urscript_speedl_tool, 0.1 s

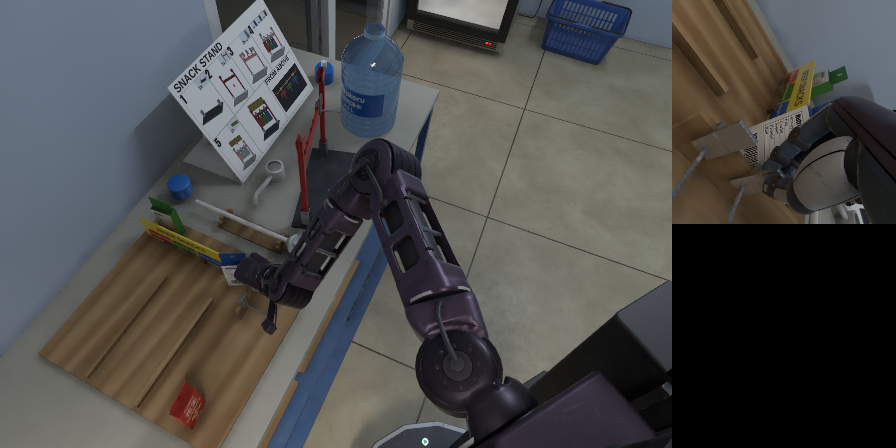R -168 886 469, -1 93 36, -88 -18 43, 0, tips 13 33 104, 20 44 106, 5 45 105, -9 34 54, -18 33 49. Base. Camera 962, 0 82 57, 100 0 0

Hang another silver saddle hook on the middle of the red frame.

speedl(in_tool([-0.018, 0.017, -0.061, 0.00, 0.00, 0.00]), a=5)
rq_move(255)
set_thumb([0.000, 0.000, 0.000])
set_index([-0.002, -0.010, 0.005])
set_middle([0.000, -0.009, -0.003])
set_ring([0.000, 0.000, 0.000])
set_little([0.005, 0.000, -0.009])
set_base([0.000, 0.000, 0.00])
